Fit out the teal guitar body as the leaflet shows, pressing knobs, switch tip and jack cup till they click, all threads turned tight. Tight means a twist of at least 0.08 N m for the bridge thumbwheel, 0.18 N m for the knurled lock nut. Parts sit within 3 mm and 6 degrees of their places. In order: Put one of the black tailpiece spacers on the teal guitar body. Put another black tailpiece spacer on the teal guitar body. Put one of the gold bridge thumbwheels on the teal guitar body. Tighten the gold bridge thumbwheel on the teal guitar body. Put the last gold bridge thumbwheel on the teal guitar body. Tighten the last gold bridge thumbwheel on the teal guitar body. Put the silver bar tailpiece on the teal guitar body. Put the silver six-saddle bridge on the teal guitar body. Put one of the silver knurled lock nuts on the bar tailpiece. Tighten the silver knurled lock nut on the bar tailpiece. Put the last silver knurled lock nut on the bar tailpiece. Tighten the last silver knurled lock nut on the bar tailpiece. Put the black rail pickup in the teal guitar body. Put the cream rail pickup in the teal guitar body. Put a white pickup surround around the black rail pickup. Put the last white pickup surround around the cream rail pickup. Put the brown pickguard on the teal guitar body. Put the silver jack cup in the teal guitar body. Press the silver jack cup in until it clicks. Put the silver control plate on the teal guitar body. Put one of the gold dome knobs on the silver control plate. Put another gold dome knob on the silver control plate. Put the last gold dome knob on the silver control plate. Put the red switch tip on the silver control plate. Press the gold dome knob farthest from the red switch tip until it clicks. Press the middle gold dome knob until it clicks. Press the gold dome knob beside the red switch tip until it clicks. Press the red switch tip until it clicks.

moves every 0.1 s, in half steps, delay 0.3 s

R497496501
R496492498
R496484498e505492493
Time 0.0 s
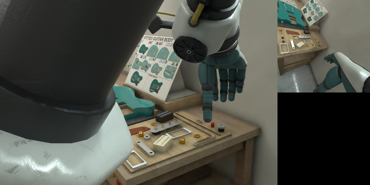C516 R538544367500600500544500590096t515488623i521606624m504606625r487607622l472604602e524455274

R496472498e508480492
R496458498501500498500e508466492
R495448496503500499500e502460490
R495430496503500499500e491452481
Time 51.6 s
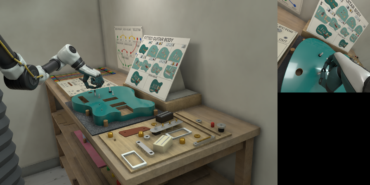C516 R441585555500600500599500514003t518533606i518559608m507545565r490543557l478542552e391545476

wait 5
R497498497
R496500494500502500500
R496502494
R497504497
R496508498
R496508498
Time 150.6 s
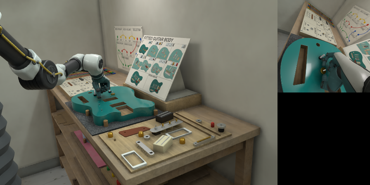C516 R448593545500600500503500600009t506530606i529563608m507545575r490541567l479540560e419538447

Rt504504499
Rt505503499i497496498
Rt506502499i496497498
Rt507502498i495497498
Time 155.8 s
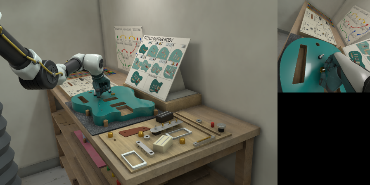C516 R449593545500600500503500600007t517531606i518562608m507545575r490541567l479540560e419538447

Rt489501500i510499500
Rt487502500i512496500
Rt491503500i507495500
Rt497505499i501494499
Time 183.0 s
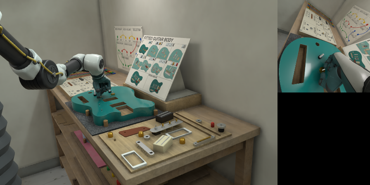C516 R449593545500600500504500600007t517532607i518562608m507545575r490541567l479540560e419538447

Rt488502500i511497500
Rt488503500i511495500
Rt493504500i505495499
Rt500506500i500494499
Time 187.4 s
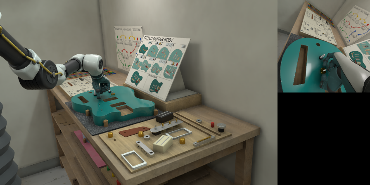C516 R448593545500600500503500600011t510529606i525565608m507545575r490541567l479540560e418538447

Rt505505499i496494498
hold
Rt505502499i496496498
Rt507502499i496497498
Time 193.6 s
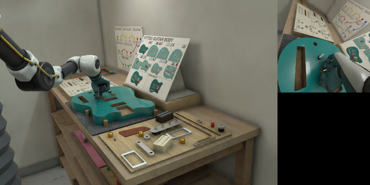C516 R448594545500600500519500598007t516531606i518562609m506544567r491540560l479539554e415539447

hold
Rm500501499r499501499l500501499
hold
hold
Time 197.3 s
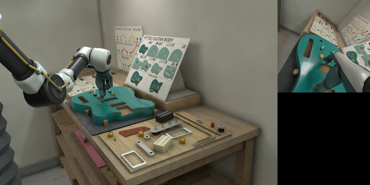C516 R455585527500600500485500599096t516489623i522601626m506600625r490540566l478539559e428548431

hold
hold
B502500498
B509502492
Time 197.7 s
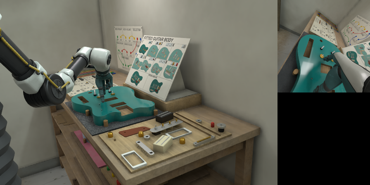C516 R455585527500600500485500599096t515488623i523601626m506606625r490540566l478539559e428548431

B519503484
B529505476
B536506469
B540506465
B540506466
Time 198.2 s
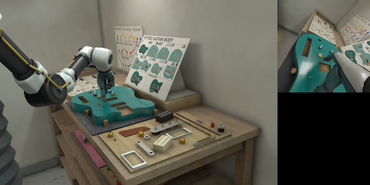C516 R459585528500600501488499599096t515488623i523601626m506606625r490540566l478539559e429548436

B537506469
B531505473
R494494493500500500500 B522503480
R496494494 B511502490
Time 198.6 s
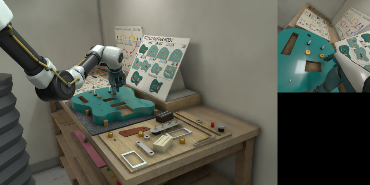C516 R471586535500600500497500600096t515488623i523601626m506606625r490540566l478539559e433548443

hold
hold
hold
hold
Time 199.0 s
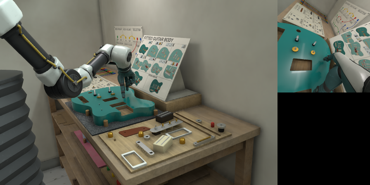C516 R480586538500600500503500600096t515488623i523601626m506606625r490540566l478539559e436548448

hold
R498498504
hold
hold
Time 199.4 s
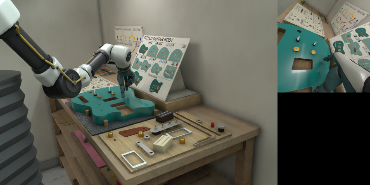C516 R480585537500600500503500600096t515488623i523601626m506606625r490540566l478539559e436548449

hold
hold
hold
hold
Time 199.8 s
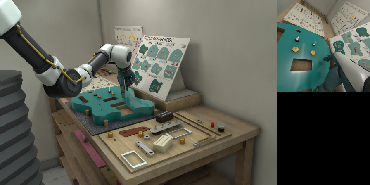C516 R480585538500600500503500600096t515488623i523601626m506606625r490540566l478539559e436548449

hold
hold
R501490478500488500500t500517502i501492500m500489500
R506484457500476500500t500518502i501491500m500488500
R510486439500468500500t500516501i500491499m500488500
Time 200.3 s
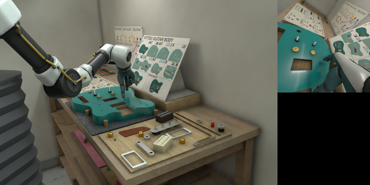C516 R480585538500600500503500600096t515488623i523601626m506606625r490540566l478539559e436548449

R511488431500464500500t500511500i500492499m500488500
R510492428500460500500t500512500i500489500m500488500
R511492426500458500500t500515500i500488500m500488500
R510494428499460502500i500488500m500488500
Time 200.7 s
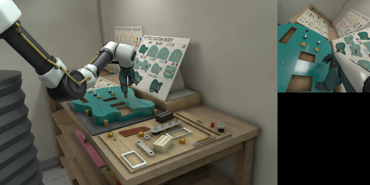C516 R482584528500600500485500599071t515506625i524592625m506594625r490540566l478539559e441548442

R510494428499460502500t500509500i500488500m500488500
R510496428500460500500t500508500i500488500m500488500
R513496427500460500500t500503500i500495500m500493500
R513498427499460502500t500504500i500495500m500495500
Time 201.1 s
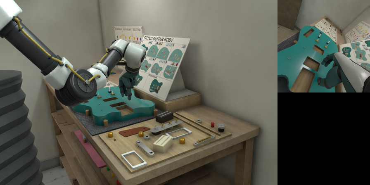C516 R485583511500600500454500589038t515522625i524575625m506576625r490540566l478539559e454545426

R512498429499460502500t500502499m500499500
R510498428500460500500t501511497i499493498m500495498r500500498l500500498
R511498426500460500500t500505499i500497499m500497499r500500499l501500500
R511498426500460500500t501511497i499495498m500494498r500500498l501501498
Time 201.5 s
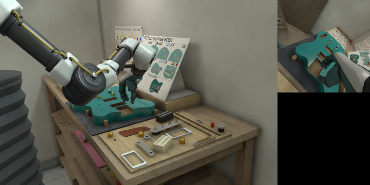C516 R488583496500600501430500572025t515527625i524567626m506568625r490540566l478539559e463539415

R513498427498460499500t500499501i500501501m500500501r500500501l500500501
R512498429498460499500t499494501i501503501m500502501l500500501
R510500428497460501500t499491502
R510502428499460502500
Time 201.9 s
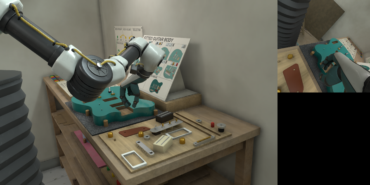C516 R490583483500600501414500552011t516536622i523562624m506563624r490540565l479539558e467535409

R512502429500460500500
R512502429500460500500
R510502428498460499500
R510504428498460499500
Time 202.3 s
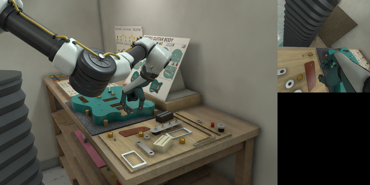C516 R494584466500600501402500521023t515528624i524566625m506566625r490540566l479539559e472528401

R512504429498460499500
R512508429500460500500
R512510429500460500500
R510514428498460499500
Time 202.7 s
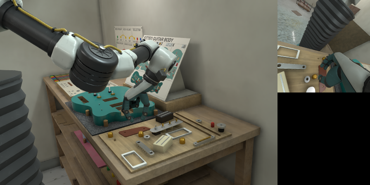C516 R496585453500600501400500496023t515528624i524566625m506566625r490540566l479539559e473525396

R509520430498462499500
R508530442500468500500
R505534459500476500500
R501522478498486499500
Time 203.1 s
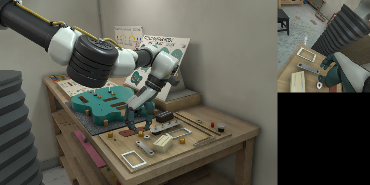C516 R499588438500600500406500467023t515528624i524566625m506566625r490540566l479539559e474520390

hold
hold
hold
hold
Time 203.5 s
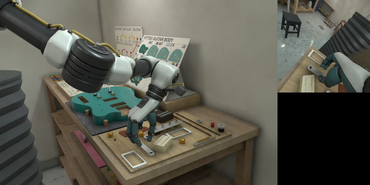C516 R500594430500600500412500453023t515528624i524566625m506566625r490540566l479539559e472522388

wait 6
R498498504
hold
hold
hold
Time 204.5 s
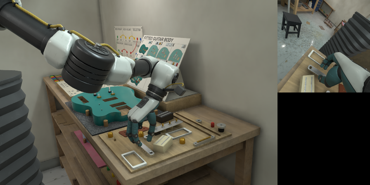C516 R500594430500600500411500454023t515528624i524566625m506566625r490540566l479539559e472522388

R497510501
R498522499
R497526501
R499520502
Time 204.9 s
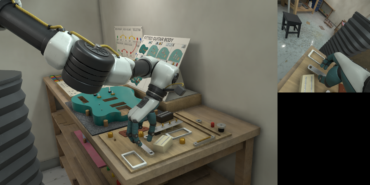C516 R501595430500600500411500454023t515528624i524566625m506566625r490540566l479539559e471524389

R497510501
hold
hold
hold
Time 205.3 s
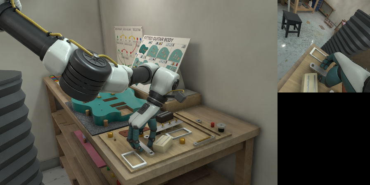C516 R500600431500600500411500454023t515528624i524566625m506566625r490540566l479539559e469529391

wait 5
Rt500505500i500496500m500496500
hold
Ri500495500m500496500
Rt500499500i500495500m500496500
Rt500501500i499500500m499500500
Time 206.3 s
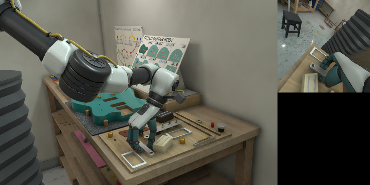C516 R500600430500600500411500454022t515528624i524565625m506565625r490540566l479539559e469529391

Rt501510498i499497499m500497499r500500499l500500499
R499498502t502519494i498494498m500494497r500500497l500500497
Rt502523491i498490496m500490495l501500497
R497488501t502521492r500500497
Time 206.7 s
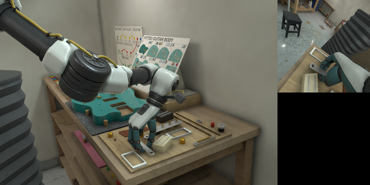C516 R500600430500600500411500454016t515530625i524561626m506561625r490540566l479539559e469528391

R497470503t502521492i499488496m499489495r500500497l501501498
R493450516500506500500l500500498
R482434540500514500500r500500497l500500498
R474434565502522501500r500500497l500500498
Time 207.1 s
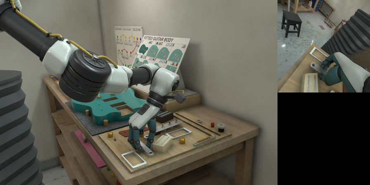C516 R501599431500600500411500454012t515534624i523561625m507561625r490540562l479539556e470527390

R466444583502530501500
R462458597502536501500r500501498l500501498
R459468602502536501500
R459474604502536501500
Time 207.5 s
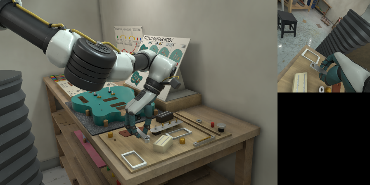C516 R498588438500600500408500461012t515534624i524561625m506561625r491540559l479539554e473521389

R459478604502536501500r499501499l500501499
R459484602502536501500
R459486604500536500500
R459486604497534501500r500501499l500501499
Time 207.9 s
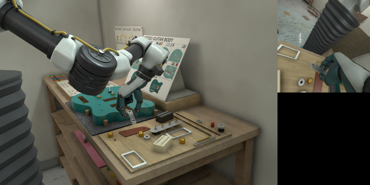C516 R490581458500600501401500486012t515534624i524561625m506561625r491541558l479540552e472528399

R459488604498534499500
R459490604500534500500
R459492604500536500500
R459492604500536500500
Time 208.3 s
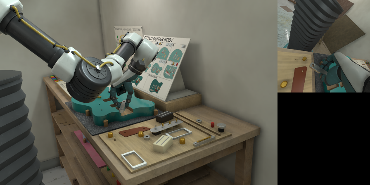C516 R481579480500600500401500512012t515534624i524561625m506561625r490542557l478541551e465537414

R458492601501536498500
R458492601501536498500
R458494601503536499500
R459496604503536499500
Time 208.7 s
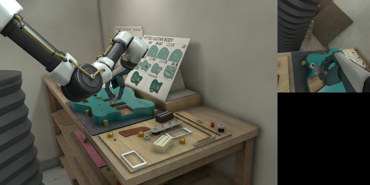C516 R472578504499600499408500539012t515534624i524561625m506561625r490542556l478542551e452544435

R460496600501536498500
R459496602501536498500
R458498601501536498500
R458500600501534498500
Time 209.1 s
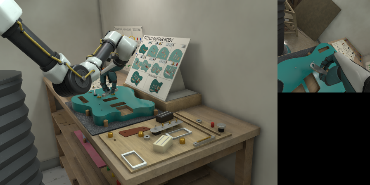C516 R464577523499600500419500559012t515534624i524561625m506561625r490542556l478542551e444545447

R461502599503534499500
R466504588503532499500
R472508569501524498500
R481506542501516498500
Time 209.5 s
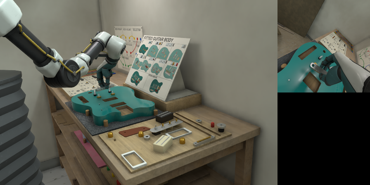C516 R456578545499600499437500578012t515534624i524561625m506561625r490542556l478542551e432541462

R490502518
hold
hold
hold
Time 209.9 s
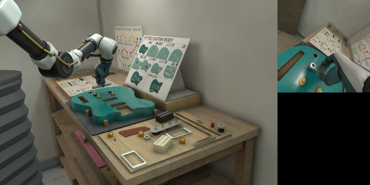C516 R450579560500600499452500588012t515534624i524561625m506561625r490542556l478542551e425535472

hold
hold
hold
R498496499
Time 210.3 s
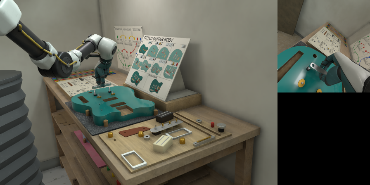C516 R450580560500600500453500588012t515534624i524561625m506561625r490542556l478542551e425535471

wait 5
R497496497
hold
hold
hold
R496496498499500502500
R496498498500500504500
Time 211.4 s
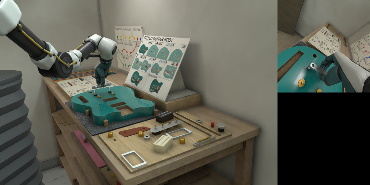C516 R450580560500600500453500588012t515534624i524561625m506561625r490542556l478542551e425535471

R499500497499502506500
R499504497
R498506499
R496506498
R496506498
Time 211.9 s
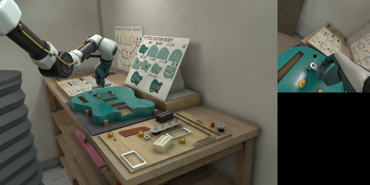C516 R450580560497600500453499588012t515534624i524561625m506561625r490542556l478542551e426535471

R496506498
R498508499
R498506499
R498506499
